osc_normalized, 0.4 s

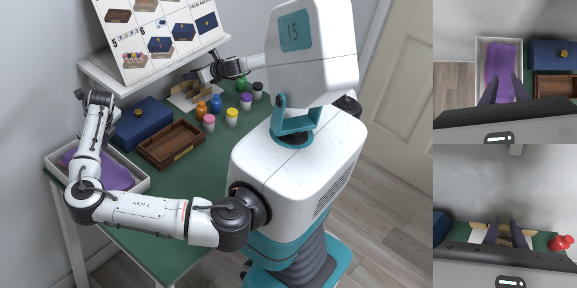R 710 -378 81, 81 -6 -59, -7 -100 0, 30. L 602 150 141, 30 -12 -95, 10 -98 15, 37. Base. Camera -263 754 1194, 41 -58 -70, -76 -64 8

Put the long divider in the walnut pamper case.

[-0.095, 0.041, 0.232, 0.000, 0.000, 0.000, 0.67, 0.000, 0.000, 0.000, 0.000, 0.000, 0.000, 0.42, 0.000, 0.000, 0.000]
